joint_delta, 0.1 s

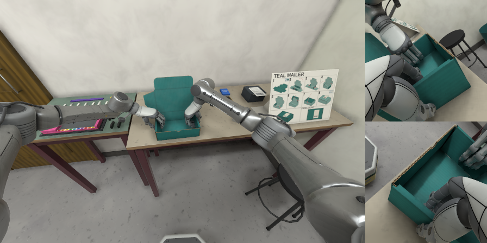R joints 60 28 -46 78 76 -91 -50, 688 -107 880, 5 -31 -95, -20 93 -32, 5, tips 17 42 133, 25 63 133, 7 63 133, -11 60 130. L joints 72 52 -95 73 -25 42 89, 666 121 889, 2 -22 -98, -8 97 -22, 21, tips 17 -41 133, 24 -79 136, 6 -79 135, -11 -78 131. Torso joints 720. Base. Camera 138 -3 1424, 73 -3 -69, -5 -100 0

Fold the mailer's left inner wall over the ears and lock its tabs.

R499499494499494502499495t493535481i498488496m500495498r500499499 L554487439503457484570501t500500500i500499500m500498500r500498500 B500500500
